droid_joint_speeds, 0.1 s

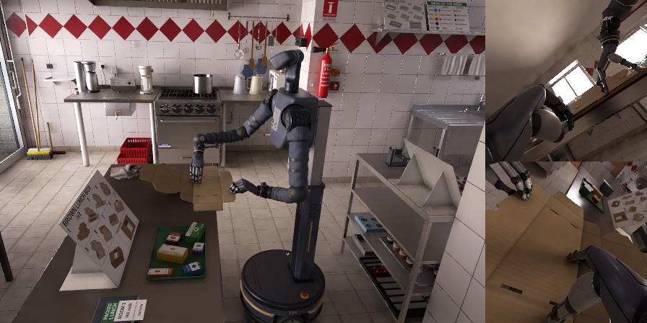R joints 30 29 -37 84 69 -72 -56, 512 -128 897, 0 0 -100, 15 99 0, 96, tips 15 -12 123, 21 106 124, 4 106 125, -13 107 122, -28 104 102. L joints 0 21 -80 88 -102 -84 115, 344 34 887, 90 -2 -43, -43 1 -90, 0, tips 16 -40 123, 20 -54 125, 5 -55 124, -12 -53 121, -27 -53 109. Torso joints 830. Base. Camera 538 1677 1740, -14 -91 -38, -99 14 3

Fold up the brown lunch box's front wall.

[0.01, -0.05, -0.02, -0.13, 0.00, 0.04, -0.08, 0.00, 0.000, 0.000, 0.000, 0.000, 0.000, 0.000, 0.000, 0.000, 0.000, 0.000, 0.000, 0.000, 0.000, 0.000, 0.000, 0.01, 0.00, 0.01, -0.01, 0.02, 0.02, 0.01, 1.00, 0.000, 0.000, 0.000, 0.000, 0.000, 0.000, 0.000, 0.000, 0.000, 0.000, 0.000, 0.000, 0.000, 0.000, 0.000, -0.001, 0.000, 0.000, 0.00]
